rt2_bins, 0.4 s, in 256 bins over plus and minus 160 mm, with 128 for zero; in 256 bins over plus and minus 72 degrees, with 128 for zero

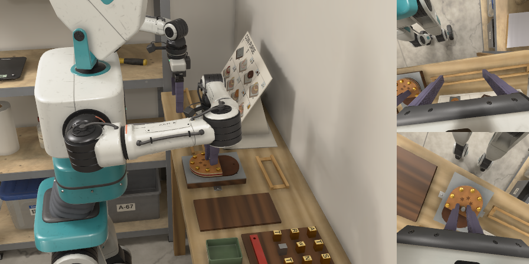R 405 41 57, 0 0 -100, -27 96 0, 21. L 344 315 127, 0 0 -100, 5 100 0, 120. Base. Camera 102 -1215 957, 17 83 -53, 98 -20 0

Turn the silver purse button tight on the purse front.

0 128 128 128 128 128 180 212 128 128 128 128 128 128 15 128 128 128
